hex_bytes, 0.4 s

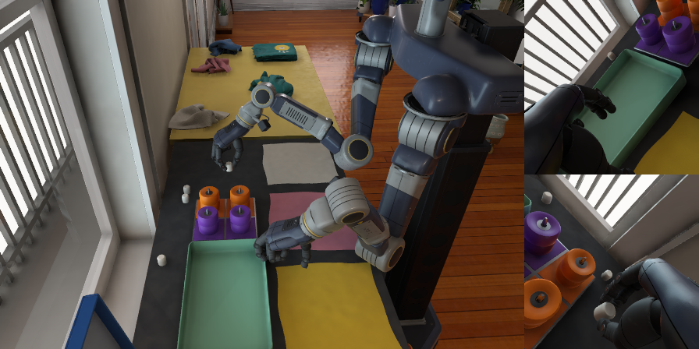R -100 718 1015, 0 100 0, -96 0 -27, 13, tips 15 32 123, 25 61 126, 7 59 125, -10 43 56, -22 42 51. L 50 696 623, 0 100 0, 96 0 -29, 75, tips 14 -2 124, 24 -91 126, 6 -92 125, -10 -40 66, -21 -39 60. Base. Camera 848, 0 60 80, 100 0 0

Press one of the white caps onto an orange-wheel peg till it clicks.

B0477B8287FB7FA7CAFE78008008008008008008008008008008008008008008008008008008008008003A8800800800800800800800800800800800800800800800800800800
